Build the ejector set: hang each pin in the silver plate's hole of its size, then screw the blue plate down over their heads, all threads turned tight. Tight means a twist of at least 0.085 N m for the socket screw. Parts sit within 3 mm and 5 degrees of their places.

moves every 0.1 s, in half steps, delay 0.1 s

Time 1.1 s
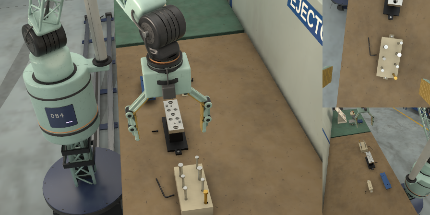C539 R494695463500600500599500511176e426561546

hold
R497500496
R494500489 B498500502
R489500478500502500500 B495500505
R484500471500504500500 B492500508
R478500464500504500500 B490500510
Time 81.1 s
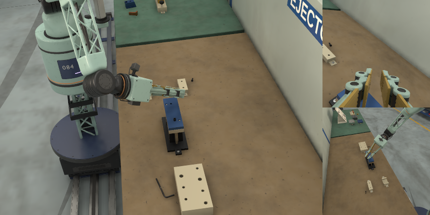C539 R500731562574551543563470428021e407599597

R524498595468480521500
R524500595468480521500
R522500589469482521500
R521500581473482518500
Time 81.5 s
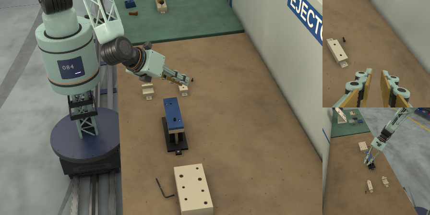C539 R505731582562569537574463445021e415582617

R517500572479484517500
R516500566483486516500
R519504574481484516500
R522510587477480517500
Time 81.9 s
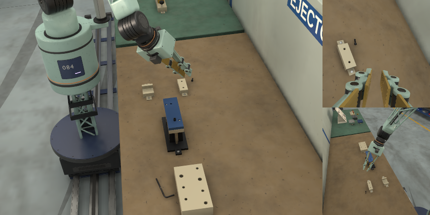C539 R509731598550581530584463459021e421572633

R523516591476478521500
R519522584476478521500
R519530572476476523500
R515536564478476523500
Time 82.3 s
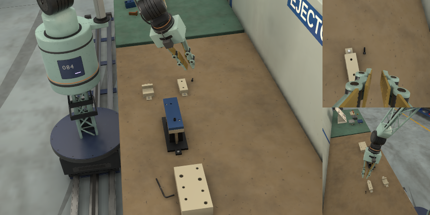C539 R513734616535591521593469479021e429566650

R513540553478476523500
R509546543480476524500
R506554531480476524500
R504558522482476524500
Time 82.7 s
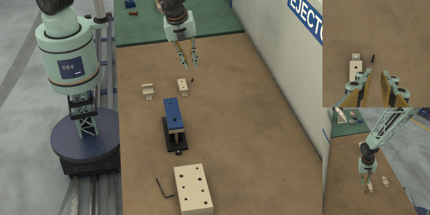C539 R516743628516598510599483500021e441568661

R502550512486480519500
R501540506489480515500
R498524500493460507500
R500510500496434503500
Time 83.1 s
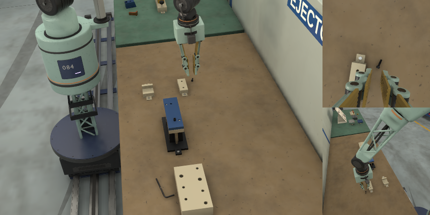C539 R517753631501600501599499517021e453575665

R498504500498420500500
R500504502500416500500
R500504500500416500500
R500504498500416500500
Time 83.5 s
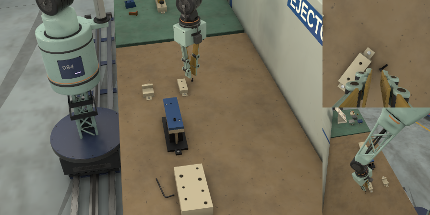C539 R517755631500600500575500566021e455576665

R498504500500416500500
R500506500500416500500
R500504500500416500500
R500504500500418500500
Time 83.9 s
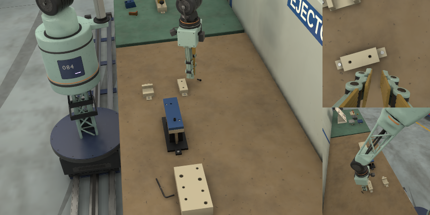C539 R517756631500600500522500598021e455577665

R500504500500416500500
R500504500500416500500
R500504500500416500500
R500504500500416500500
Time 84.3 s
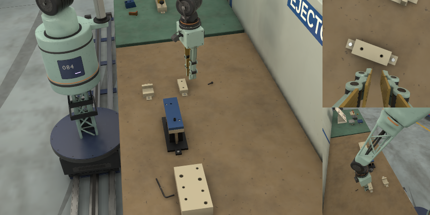C539 R517757631500600500461500592021e456577665

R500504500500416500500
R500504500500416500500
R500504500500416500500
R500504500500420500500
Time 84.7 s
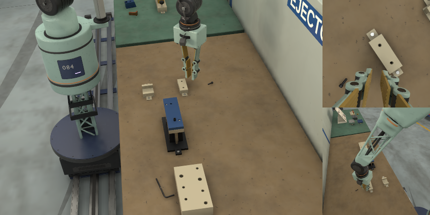C539 R517758631500600500414500551021e456578664

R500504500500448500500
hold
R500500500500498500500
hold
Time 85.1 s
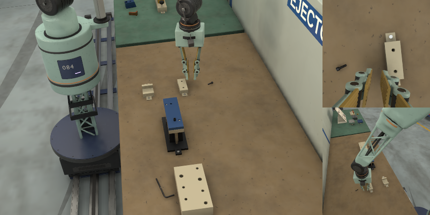C539 R517759631500600500401500514021e457578664

hold
R500498500500504500500
R502494500500508500500
R510490500500516500500
R520488498500524500500
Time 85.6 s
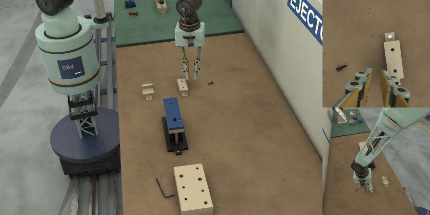C539 R517758631500600500402500517021e456578664

R532492498500526500500
R540494498500526500500
R540498498500524500500
R536500497500520498500
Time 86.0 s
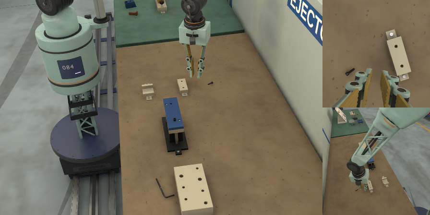C539 R523756631499600500406499535021e458579665

R534502497500518498500
R538502498500518498500
R549500498500522500500
R558500496500528498500
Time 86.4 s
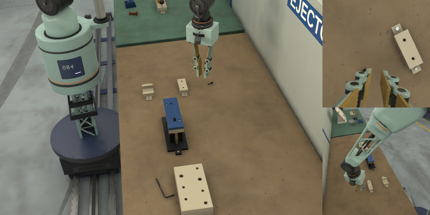C539 R531756630499600500412500548021e462583665

R554504495500532498500
R540506496500532498500
R524504499500528498500
R510504500500524498500
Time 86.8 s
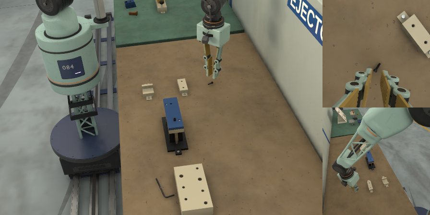C539 R542756629499600500425499567021e468588665

R504504499500542498500
R502502500500568498500
R500500500500582498500
R498500500500584498500
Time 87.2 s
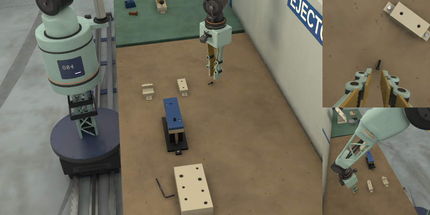C539 R543757629499600500451500587021e469589665

R498502500500584500500
R500502500500584500500
R502500500500584500500
R500500500500584500500
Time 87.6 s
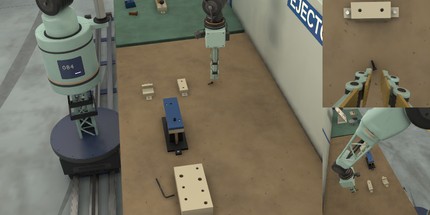C539 R543757629500600500512500599021e468589665

R500502500500584500500
R500502500500584500500
R500500500500584500500
R500500500500584500500
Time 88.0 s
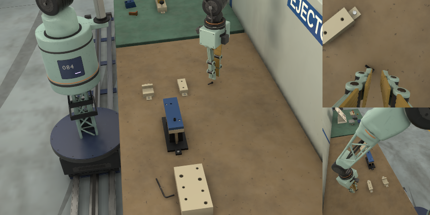C539 R543758629500600500568500573021e468589665

R500502500502584500500
R500502502502584500500
R500502500500584500500
R500500500500584500500
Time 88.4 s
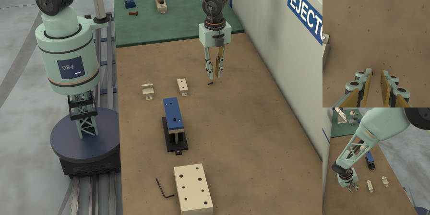C539 R543758629500600500598500519021e468589665

R500500500500584500500
R500502500500584500500
R500502500500582500500
R500502500500582500500
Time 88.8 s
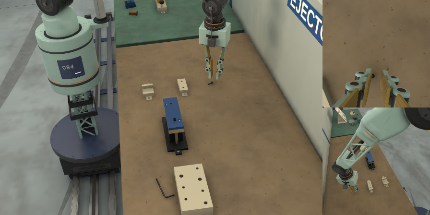C539 R543758629500600500590500457021e469589665

R500500500500584500500
R500500500500582500500
R500500500500552500500
R500500500500520500500
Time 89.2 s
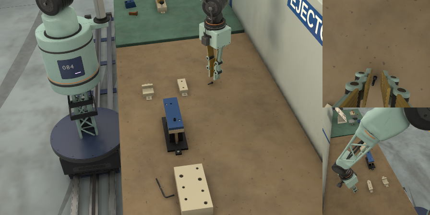C539 R543758629500600500549500413021e469589665

hold
hold
R500510500
R500520500
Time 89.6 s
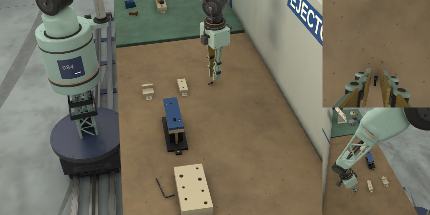C539 R543758629500600500541500409021e469589665

R502528500
R502526500
R500520500
R498514500
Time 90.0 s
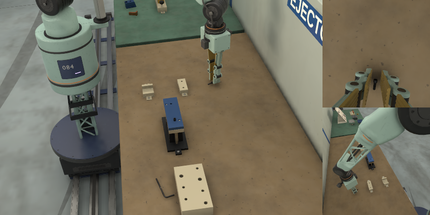C539 R543764629500600500542500409021e471592664

R500506500
hold
R500500500
R500500500500500500479
R500500500
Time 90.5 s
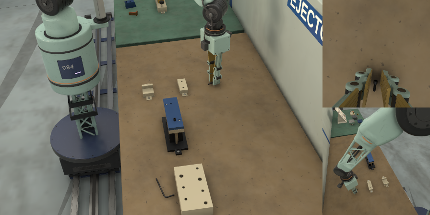C539 R543765629500600500542500409021e472593664

hold
hold
hold
hold
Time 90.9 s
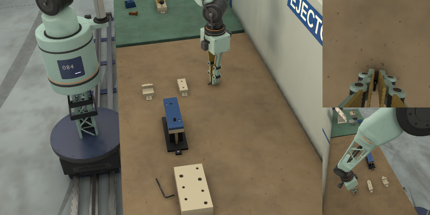C539 R543765629500600500542500409009e472593664

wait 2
R500488500
R500472500502500498500
R500442500509496492500
R498422498518492486500
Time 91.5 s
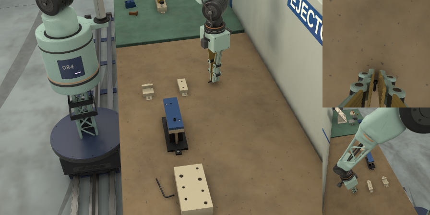C539 R543761629501600501542500409009e470592664

R494406493526490478500
R491408486530490476500
R483416475532490475500
R477426466531490473500
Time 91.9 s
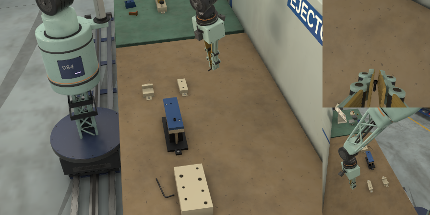C539 R542742627515597516549507413009e457581660

R468438455531490471500
R462450444529490472500
R456466434529490472500
R447476423528490470500
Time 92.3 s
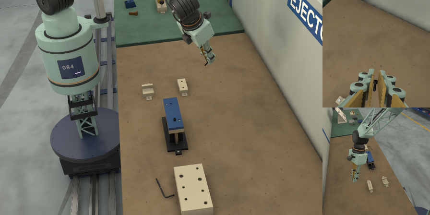C539 R535730618531588536557513419009e443577647

R442488416527490470500
R437496411527490470500
R434502409525492470500
R434500407524494469500
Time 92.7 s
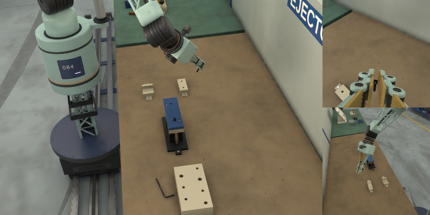C539 R523727600545572553566514426009e433584626

R434500409524494469500
R434502409524494469500
R434502409524494469500
R434500409522496469500
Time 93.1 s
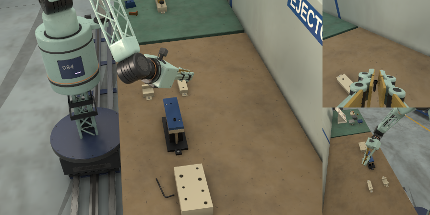C539 R509727581555552565572511431009e422600604

R434502409522496469500
R437504411522496469500
R443512422522498469500
R453520438521500471500
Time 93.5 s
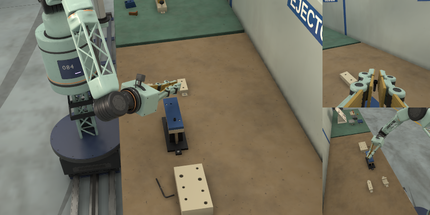C539 R496727562561530573576505435009e412621585

R470524461516502476500
R486524480513502483500
R497518496506500491500
R500514500503500495500
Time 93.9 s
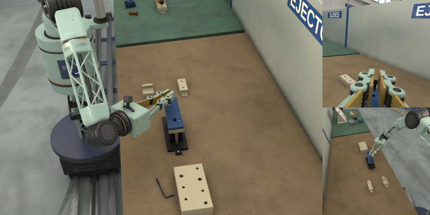C539 R490731555564513575576500435009e407640574

R500508502500500500500
R500504500
hold
hold
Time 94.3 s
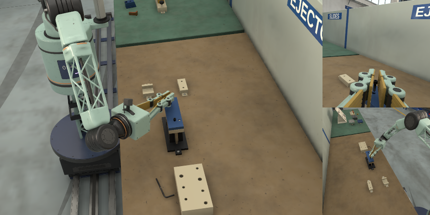C539 R490733555564512576576500435009e407643574

R500506500
R500512500502500502500
R500518500
R500518500
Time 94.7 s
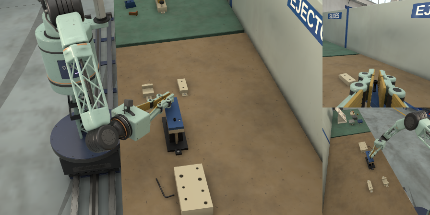C539 R490734555564513576576501435009e407643573

R500516500
R500514498
hold
R500504500
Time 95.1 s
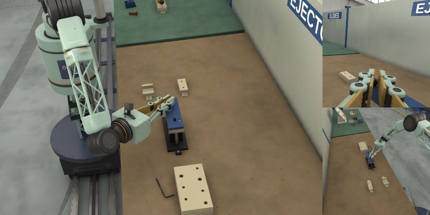C539 R490738555564512576576501435009e407646572

hold
hold
hold
hold
R500500498
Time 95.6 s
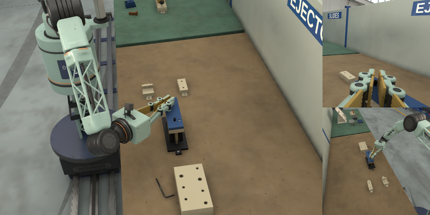C539 R490738555564512576576501435009e408646572

hold
hold
R500500498500500500510
R500500498500500500509
hold
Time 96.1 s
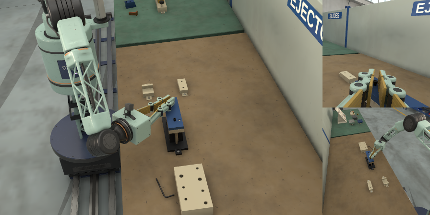C539 R490738555564512576576501435015e408647572

hold
hold
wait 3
R500498500493500506500
R502496502486500511500
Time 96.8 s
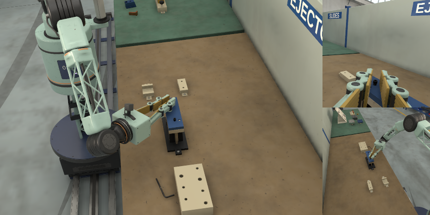C539 R490738555564512576576501435018e408647572

R503492504479500517500
R503494504474500522500
R503492504471500526500
R503492504469500527500
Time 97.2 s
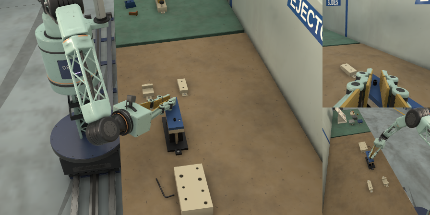C539 R491737556562528573576501435018e408635577

R502492502469498527500
R503494504469498527500
R505494503469500527500
R503496504469500527500
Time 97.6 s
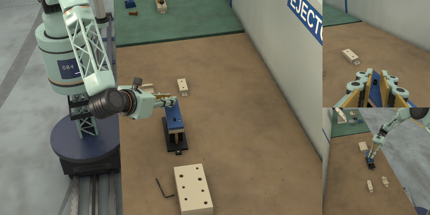C539 R491736556555553565576501435018e410617587

R501496504469500527500
R503498504469498527500
R503498504469498527500
R505500503469500529500
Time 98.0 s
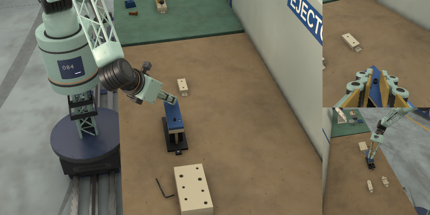C539 R492735557544574551576500435018e414601598

R503500505469500529500
R503502504469500527500
R503504504469500527500
R503504504469498527500
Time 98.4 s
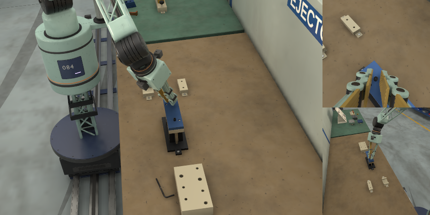C539 R492735558529590534575500434018e420590611

R503504504469498527500
R503506504469500527500
R503506504469500527500
R503506504470494524500
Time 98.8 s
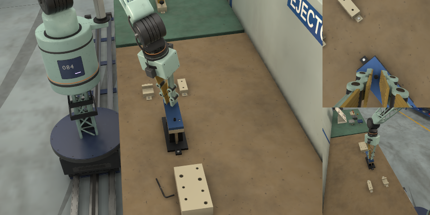C539 R493736558512598513576500435018e426583623

R502504502481468516500
R500502502491438508500
R500504500498422502500
R500502502500418500500
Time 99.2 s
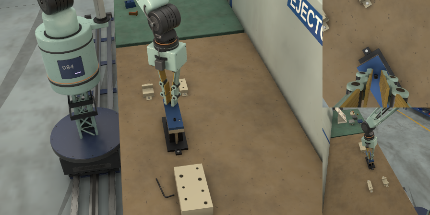C539 R493737558500600500589500454018e432581630

R500502500500418500500
R498500500500420500500
R498500500500420500500
R500500500500420500500
